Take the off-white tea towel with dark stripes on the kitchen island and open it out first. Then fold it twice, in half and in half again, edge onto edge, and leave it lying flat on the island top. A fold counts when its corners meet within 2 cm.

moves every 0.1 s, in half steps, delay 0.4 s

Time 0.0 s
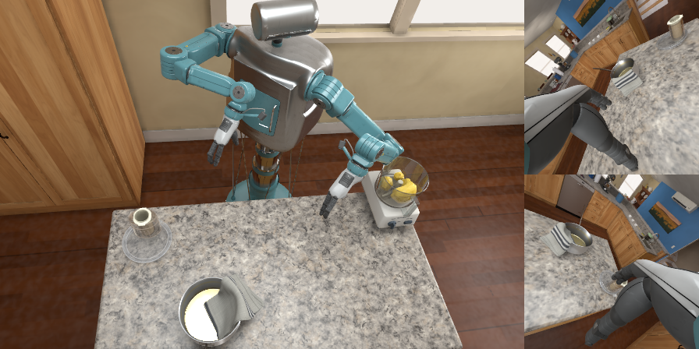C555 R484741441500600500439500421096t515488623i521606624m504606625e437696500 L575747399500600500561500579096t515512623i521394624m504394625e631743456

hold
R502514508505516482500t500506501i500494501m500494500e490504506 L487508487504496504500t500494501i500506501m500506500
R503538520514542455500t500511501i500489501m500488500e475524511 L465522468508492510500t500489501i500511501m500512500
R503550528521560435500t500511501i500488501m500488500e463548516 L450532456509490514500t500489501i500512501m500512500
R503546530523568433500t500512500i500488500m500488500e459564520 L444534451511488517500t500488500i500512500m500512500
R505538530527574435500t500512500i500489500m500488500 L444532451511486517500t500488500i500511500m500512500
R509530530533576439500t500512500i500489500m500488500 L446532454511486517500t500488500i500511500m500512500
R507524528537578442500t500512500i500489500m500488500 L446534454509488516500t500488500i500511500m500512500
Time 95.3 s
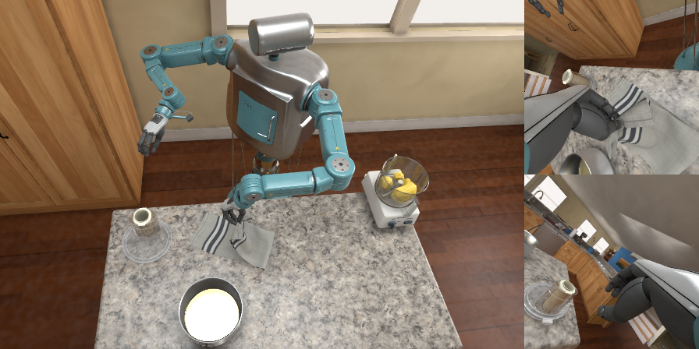C555 R414758452475581447465441427029t515525625i521569626m504569625e401740561 L496783396525593474589467467000t518455622i523442626m505449623e576725413

L451552518493500486500
L455550516495500488500
L459548514495500488500
L466546510495500488500e434516533
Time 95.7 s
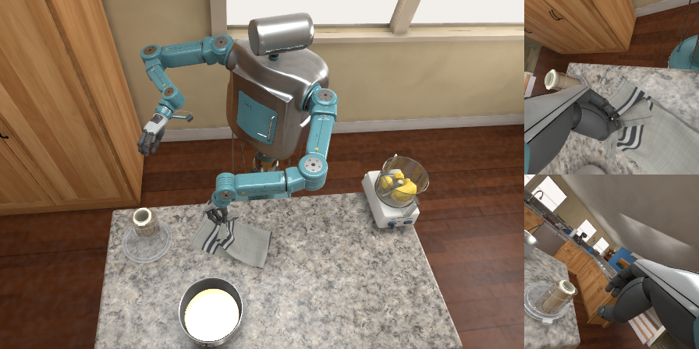C555 R414758452475581447465441427029t515525625i521569626m504569625e401739561 L482793401535589470584456467000t518455622i523442626m505449623e556728414

L469546511494500490500
L476542507
L482542505498502498500
L486538503
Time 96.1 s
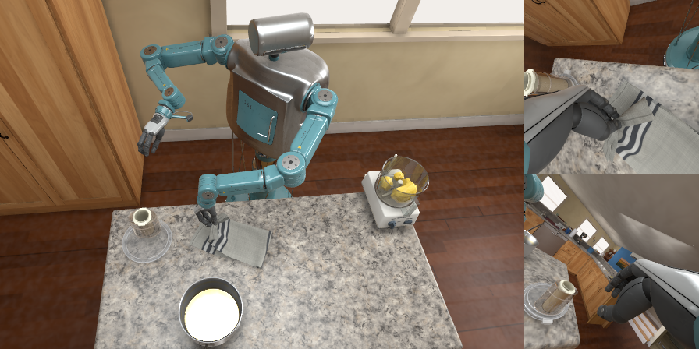C555 R414758452475581447465441427029t515525625i521569626m504569625e401739561 L473803404544583467579446469000t518455622i523442626m505449623e540733420

L488534503
L494520502
hold
L500500500
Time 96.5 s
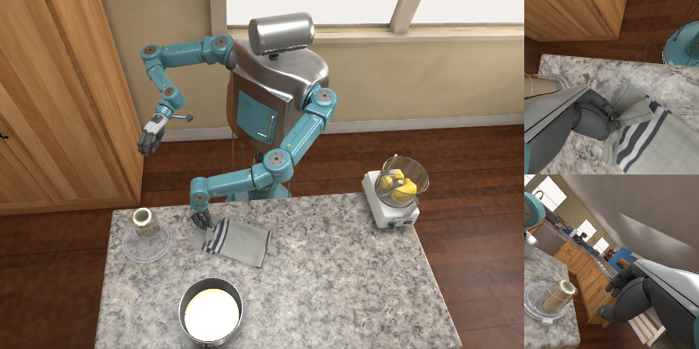C555 R414758452475581447465441427029t515525625i521569626m504569625e401739561 L469812405547581465576443470000t518455622i523442626m505449623e530738426

hold
hold
hold
L496500502500506500500
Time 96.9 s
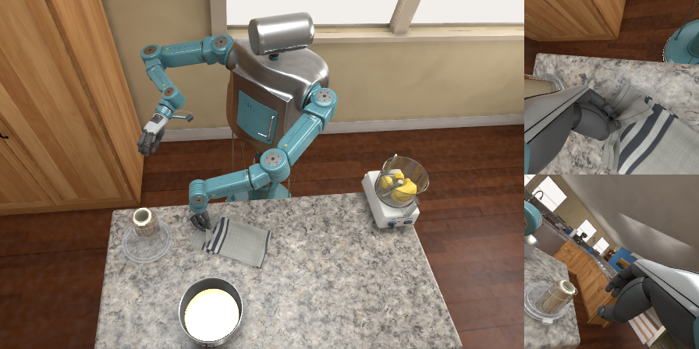C555 R414758452475581447465441427029t515525625i521569626m504569625e401739561 L467816405547581465576443470000t518455622i523442626m505449623e528741429

L494500506500512498500
L492502508500516498500
L492502506498516498500
L494502504
L498500502500504500500
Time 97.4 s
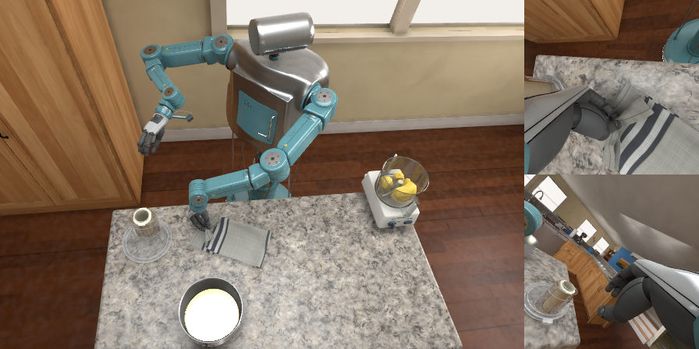C555 R414758452475581447465441427029t515525625i521569626m504569625e401739561 L467816406546581463575443468000t518455622i523442626m505449623e527741429

hold
hold
hold
L500498498t501475487i497522490m499506497
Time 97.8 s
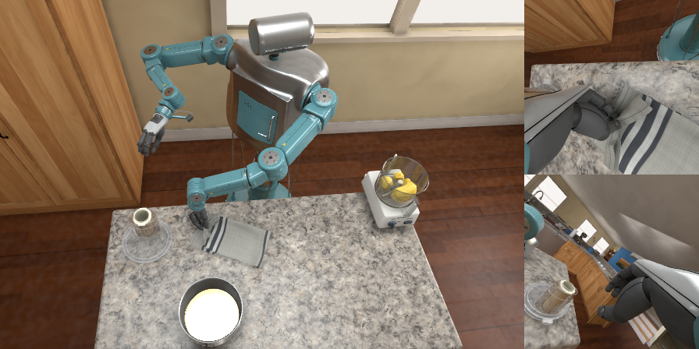C555 R414758452475581447465441427029t515525625i521569626m504569625e401739561 L465816407544580459572441462000t518455622i523442626m505449623e526741430

L500496498502500502500t499494496i498507496m499493500
L500494498504498506500t497521502i499486500m499478502
L502494498506496510500t498532503i500478500m500473502
L506496498511494517500t499533502i500476500
L506496498515494521500t500518501i500488500m500489501
L508498496515494523500t500505500i500497500m500496500
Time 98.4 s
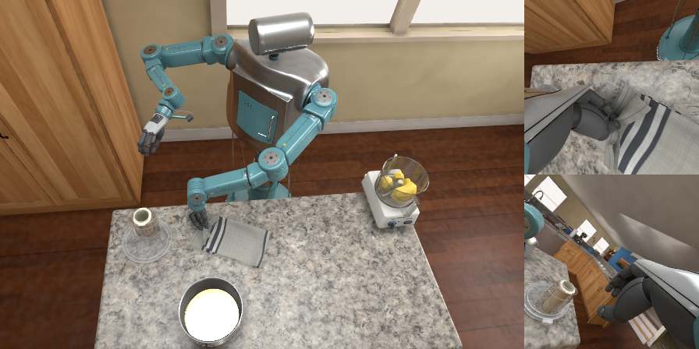C555 R414758452475581447465441427029t515525625i521569626m504569625e401739561 L465816406543581459572442461000t517455622i521442626m504448623e526741430

L506498496515496523500
L506498496515496523500e545506480
L506498496515494523500
L506500496515494523500
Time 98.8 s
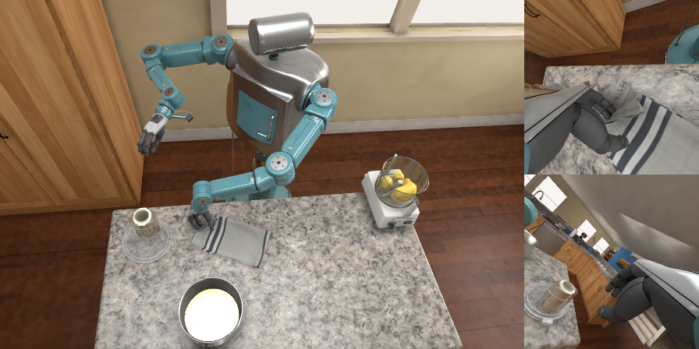C555 R414758452475581447465441427029t515525625i521569626m504569625e401739561 L466815406535588467579454460051t515487624i521419625m504421625e533741425

L506502496515496523500
L506502496513496523500
L506502498513496523500
L506504498513496525500
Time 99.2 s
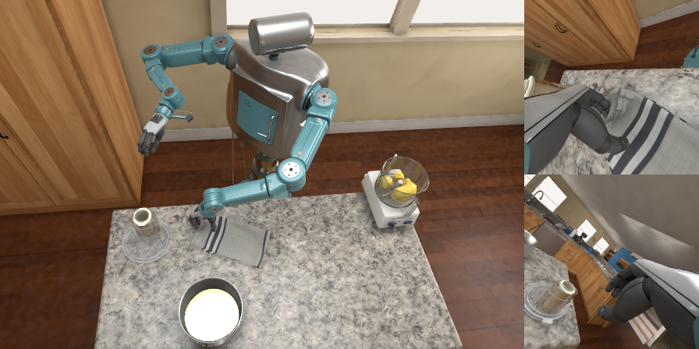C555 R414758452475581447465441427029t515525625i521569626m504569625e401739561 L466815406520595478587472459052t515487625i521420625m504420625e543743421

L504504498513496525500
L504506498513496525500
L502504498513496523500
L490504502507496514500
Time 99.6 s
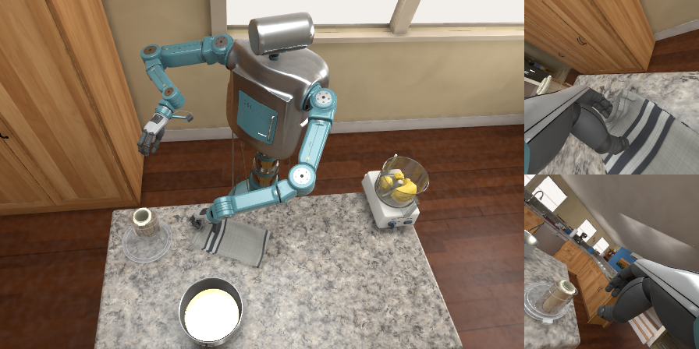C555 R414758452475581447465441427029t515525625i521569626m504569625e401739561 L467815406504599488591491460052t515487625i521420625m504420625e552747419

L476502505
L467500511
L468498509
L470500509
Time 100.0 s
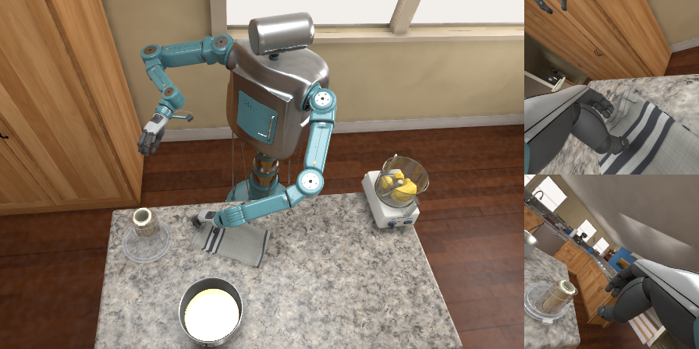C555 R414758452475581447465441427029t515525625i521569626m504569625e401739561 L467816406487599497592511463052t515487625i521420625m504420625e559754420

L467500511
L467500511
L468500509e466492506
L468500507
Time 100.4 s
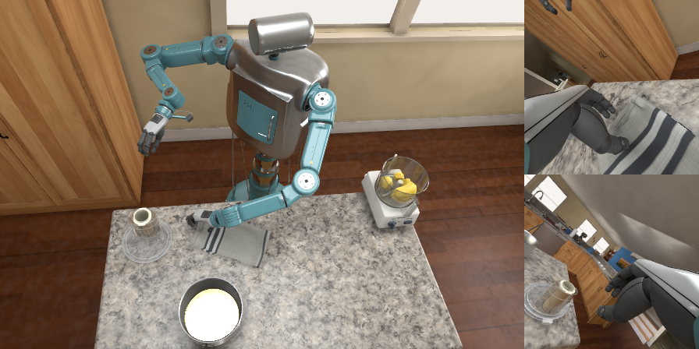C555 R414758452475581447465441427029t515525625i521569626m504569625e401739561 L461816407485599498592514464052t515487625i521420625m504420625e554755422

L470494509
L480470509502498502500
L492444510502496504500
L506432508502496504500
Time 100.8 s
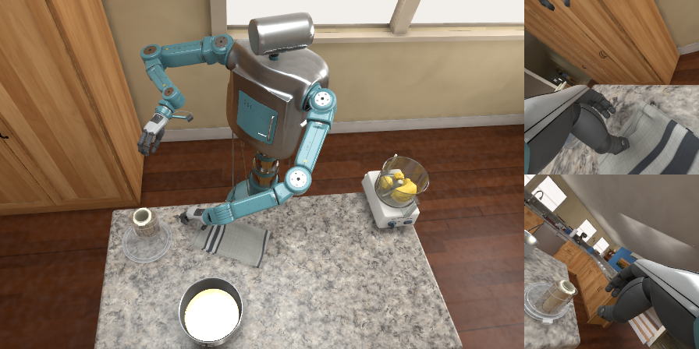C555 R414758452475581447465441427029t515525625i521569626m504569625e401739561 L455816409485599498592513464052t515487625i521420625m504420625e547754423

L516434511502496504500
L536436510502492504500
L556438510502490504500e581462470
L574440509500490506500e593460472
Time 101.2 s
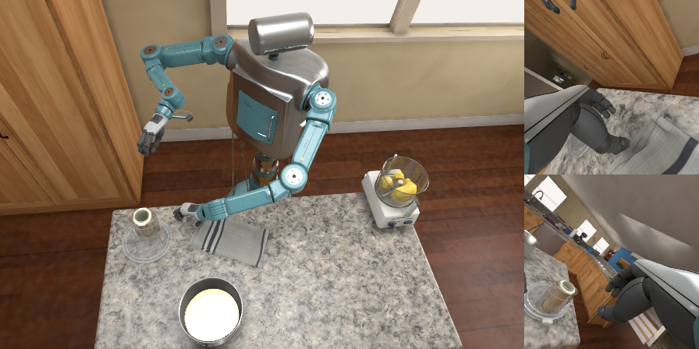C555 R414758452475581447465441427029t515525625i521569626m504569625e401739561 L450810411484599499593515466052t515487625i521420625m504420625e545751423

L582440510500490506500
L584442512502490504500
L584442512502488504500
L584440512502488504500
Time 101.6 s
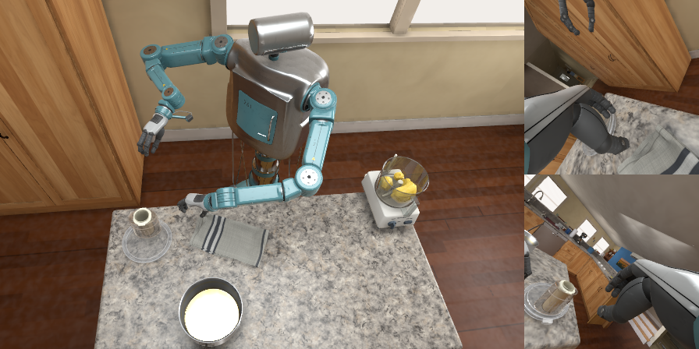C555 R413758452475581447465441427029t515525625i521569626m504569625e401739561 L457796413481598498594518471052t515487625i521420625m504420625e558744417

L584440510502490504500
L584442510502490504500
L578446509502490504500
L548466506
